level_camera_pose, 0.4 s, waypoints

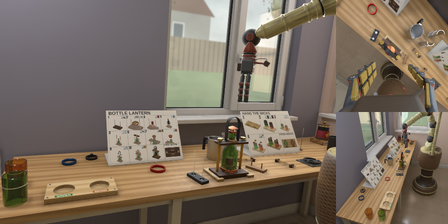R 371 97 1121, 0 100 0, 41 0 91, 100. Base. Camera 486, 1 16 99, 100 -6 0
R593524530500600500541500591100 B500500500

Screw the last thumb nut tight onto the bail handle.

done
